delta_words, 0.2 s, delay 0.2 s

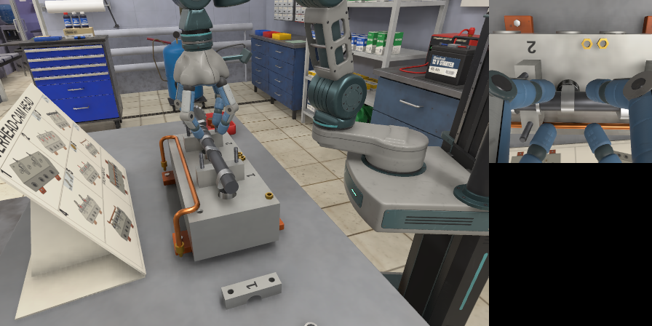R -87 235 630, 3 100 3, -45 4 -89, 50, tips 0 -34 157, 34 0 158, 0 35 158, -35 0 158. Base. Camera 413, -1 47 88, 100 3 0

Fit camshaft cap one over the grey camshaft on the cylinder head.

R up 11 away 1 tipnear 2 tipleft 2 close 1t500500500i500500500m500500500r500500500 B500500500
